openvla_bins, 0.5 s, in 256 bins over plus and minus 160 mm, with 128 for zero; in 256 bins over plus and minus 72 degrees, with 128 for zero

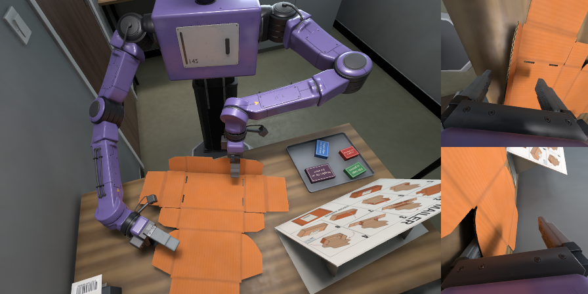R -132 286 635, 89 44 -13, 16 -56 -81, 94. L 52 58 787, 4 75 66, -7 66 -75, 91. Base. Camera 1579, -5 -57 -82

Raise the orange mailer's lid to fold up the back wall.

128 128 128 128 128 128 255 127 125 114 142 128 127 255 128 128 128
